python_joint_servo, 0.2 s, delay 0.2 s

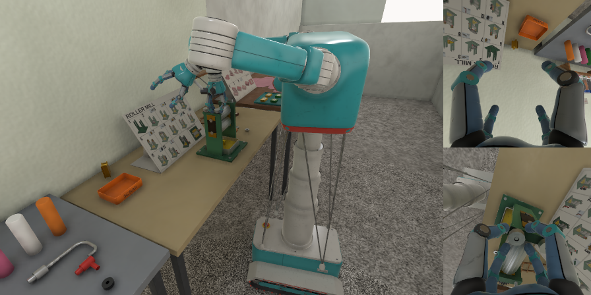R joints 91 17 -73 86 -91 90 -58, 402 42 249, 1 0 -100, 81 -58 1, 39, tips 0 -26 123, 26 0 123, 0 26 123, -26 0 123. L joints 98 68 -84 126 -127 80 -130, 523 241 381, 76 13 -63, -56 62 -55, 103, tips 0 59 123, 59 0 123, 0 -58 124, -59 0 123. Torso joints 486. Base. Camera 98 994 619, 26 -83 -49, -96 -26 -6
right.servo_j([1.588, 0.291, -1.273, 1.504, -1.580, 1.572, -1.004])
right.gripper.move(0.039)
right.move_thumb(0.000, -0.026, 0.123)
right.move_index(0.026, 0.000, 0.123)
right.move_middle(0.000, 0.026, 0.123)
right.move_ring(-0.026, 0.000, 0.123)
left.servo_j([1.704, 1.193, -1.468, 2.195, -2.218, 1.395, -2.270])
left.gripper.move(0.103)
left.move_thumb(0.000, 0.059, 0.123)
left.move_index(0.059, 0.000, 0.123)
left.move_middle(0.000, -0.058, 0.124)
left.move_ring(-0.059, 0.000, 0.123)
torso.move(0.486)
base.move(0.000, 0.000, 0.000)

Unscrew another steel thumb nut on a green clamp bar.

right.servo_j([1.589, 0.292, -1.274, 1.507, -1.579, 1.572, -0.119])
left.servo_j([1.703, 1.194, -1.468, 2.195, -2.219, 1.395, -2.270])
left.gripper.move(0.104)
left.move_index(0.059, 0.000, 0.124)
left.move_ring(-0.059, 0.000, 0.124)
